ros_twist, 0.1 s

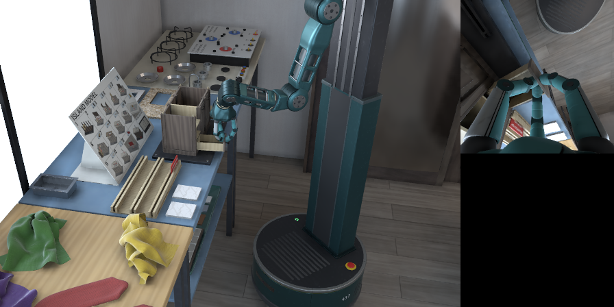R 401 -133 73, -2 1 -100, 15 99 1, 1, tips 0 -6 150, 11 6 152, -6 3 149. Base. Camera 1339 1328 1120, -47 -70 -54, -84 55 1

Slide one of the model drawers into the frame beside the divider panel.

twist: {linear: {x: -0.007, y: -0.020, z: 0.001}, angular: {x: 0.00, y: 0.00, z: 0.00}}
gripper: {position: 0.030}
thumb: {thumb_x: 0.000, thumb_y: 0.000, thumb_z: 0.000}
index: {index_x: 0.000, index_y: 0.000, index_z: 0.000}
middle: {middle_x: 0.000, middle_y: 0.000, middle_z: 0.000}
cmd_vel: {linear: {x: 0.000, y: 0.000}, angular: {z: 0.00}}
